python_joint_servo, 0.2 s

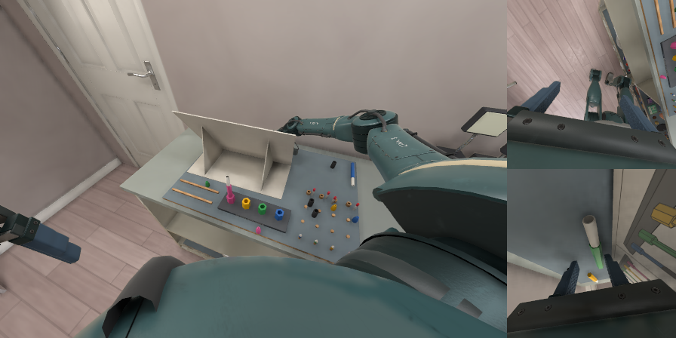R joints 73 45 -105 47 -38 38 -69, 638 -361 33, 47 43 -77, -67 74 0, 48. L joints -18 130 40 137 -53 73 -118, 282 211 311, 0 0 -100, 0 -100 0, 110. Torso joints 406. Base. Head -27 46. Camera 101 -36 555, 62 -31 -72, -45 -89 0
right.servo_j([1.283, 0.789, -1.838, 0.825, -0.655, 0.667, -1.208])
right.gripper.move(0.048)
left.servo_j([-0.319, 2.265, 0.697, 2.391, -0.917, 1.279, -2.067])
left.gripper.move(0.110)
torso.move(0.406)
base.move(0.000, 0.000, 0.000)
head.move(-0.469, 0.805)

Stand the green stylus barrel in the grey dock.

right.servo_j([1.269, 0.780, -1.830, 0.809, -0.649, 0.666, -1.220])
